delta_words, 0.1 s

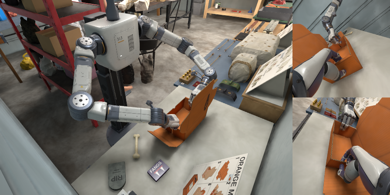R 89 734 599, -7 98 18, 90 -2 44, 0, tips 15 37 105, 19 53 107, 7 46 62, -11 43 56, -22 41 50. L 256 724 761, -22 94 -26, 61 34 71, 13, tips 15 -31 124, 23 -58 123, 6 -59 123, -10 -44 57, -22 -41 51. Base. Camera 1555, -3 65 76, 100 5 0

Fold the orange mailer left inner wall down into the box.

R left 1 down 11 near 1 tipaway 1 tipleft 1t503506498i500497498m500499501r500500500l501500501 L right 1 tipnear 1 tipleft 2 close 13t504470488i498511496m499511495r500501499l500500500 B500500500
